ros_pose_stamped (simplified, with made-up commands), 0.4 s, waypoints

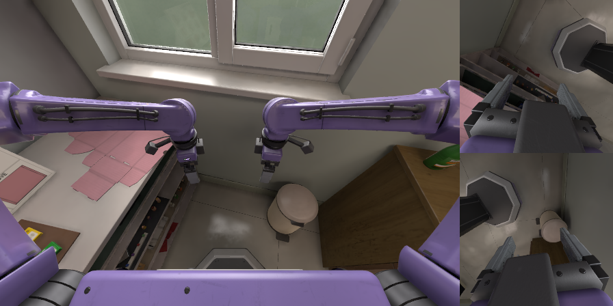R 411 -119 67, 0 0 -100, 99 -17 0, 94. L 411 120 65, 0 0 -100, -99 -17 0, 94. Base. Head 0 52. Camera 127 -1 499, 62 0 -78, 0 -100 0
right_pose: {position: {x: 0.4113, y: -0.1193, z: 0.0673}, orientation: {x: -0.765, y: -0.644, z: 0.002, w: 0.002}}
right_gripper: {position: 0.0940}
left_pose: {position: {x: 0.4107, y: 0.1204, z: 0.0652}, orientation: {x: 0.766, y: -0.643, z: -0.002, w: 0.001}}
left_gripper: {position: 0.0940}
base: {forward: 0.0000, left: 0.0000, turn_left: 0.000}
head: {pan: 0.000, tilt: 0.901}

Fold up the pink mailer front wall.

right_pose: {position: {x: 0.4108, y: -0.1194, z: 0.0682}, orientation: {x: -0.765, y: -0.644, z: 0.001, w: 0.001}}
left_pose: {position: {x: 0.4102, y: 0.1211, z: 0.0654}, orientation: {x: 0.766, y: -0.643, z: -0.001, w: 0.001}}
base: {forward: 0.0826, left: 0.0076, turn_left: 0.192}
